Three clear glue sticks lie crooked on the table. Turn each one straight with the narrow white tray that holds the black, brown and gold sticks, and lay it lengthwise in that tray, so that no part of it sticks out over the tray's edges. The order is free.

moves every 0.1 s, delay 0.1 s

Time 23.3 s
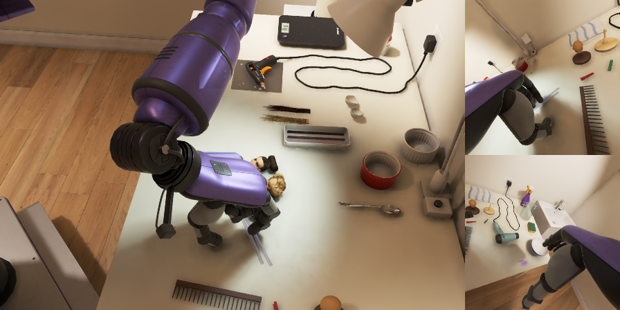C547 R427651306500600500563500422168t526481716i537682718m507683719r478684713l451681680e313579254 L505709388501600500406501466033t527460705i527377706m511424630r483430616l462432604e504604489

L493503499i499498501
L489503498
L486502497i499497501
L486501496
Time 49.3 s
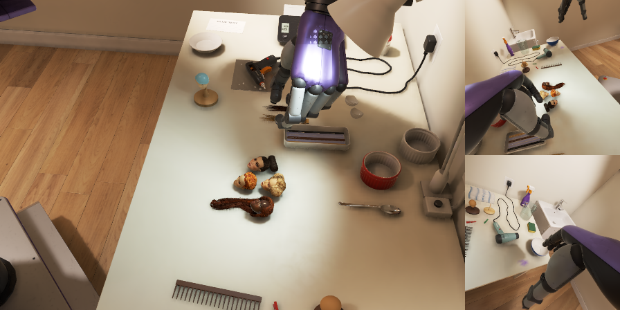C547 R427651306500600500563500422168t526481716i537682718m507683719r478684713l451681680e313579254 L529681456465594502491495599025t529454696i529382698m511424630r483430615l463432604e463593564

hold
hold
hold
hold
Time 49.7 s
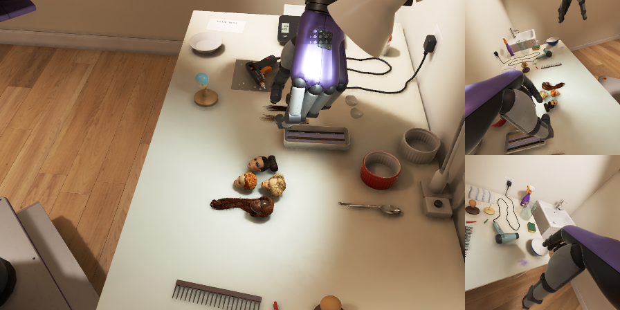C547 R427651306500600500563500422168t526481716i537682718m507683719r478684713l451681680e313579254 L529681456465594502491495599025t529454696i529382698m511424630r483430615l463432604e463593564

hold
hold
hold
hold
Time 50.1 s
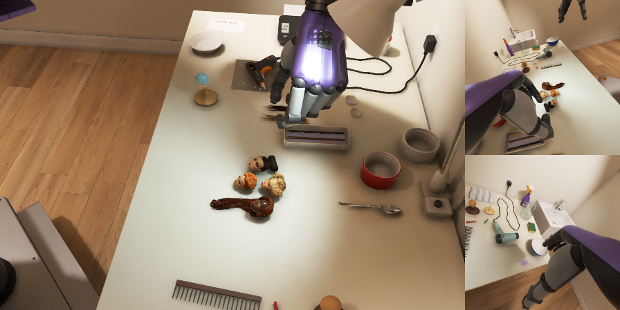C547 R427651306500600500563500422168t526481716i537682718m507683719r478684713l451681680e313579254 L529681456465594502491495599025t529454696i529382698m511424630r483430615l463432604e463593564

hold
hold
hold
hold
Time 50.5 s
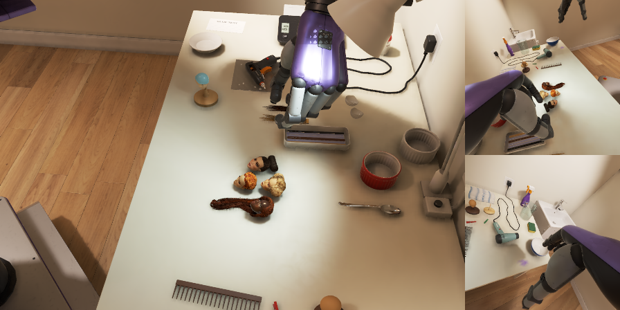C547 R427651306500600500563500422168t526481716i537682718m507683719r478684713l451681680e313579254 L529681456465594502491495599025t529454696i529382698m511424630r483430615l463432604e463593564

done
